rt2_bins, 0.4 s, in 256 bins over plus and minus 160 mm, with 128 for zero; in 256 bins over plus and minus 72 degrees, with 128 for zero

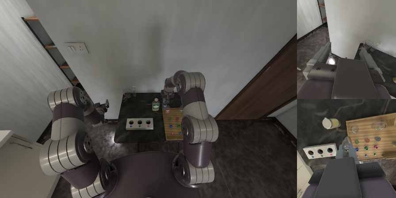R 549 -205 248, 16 -1 -99, -5 -100 1, 17. L 543 319 283, 90 24 -35, 26 -97 0, 94. Base. Head -6 49. Camera 21 -7 890, 66 -7 -75, -10 -100 0

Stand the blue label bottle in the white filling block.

0 111 202 117 128 127 148 255 128 128 128 128 128 128 0 128 128 128 128 128
